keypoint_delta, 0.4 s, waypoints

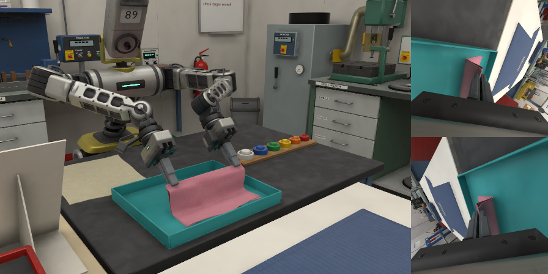R -84 386 853, 43 71 -56, -43 71 56, 2. L 82 386 980, 43 71 -56, 43 -71 -56, 2. Base. Camera 473, 0 30 95, 100 0 0

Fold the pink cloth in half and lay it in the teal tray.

R478539529486523517488513514 L478539529487523519489513516 B500500500
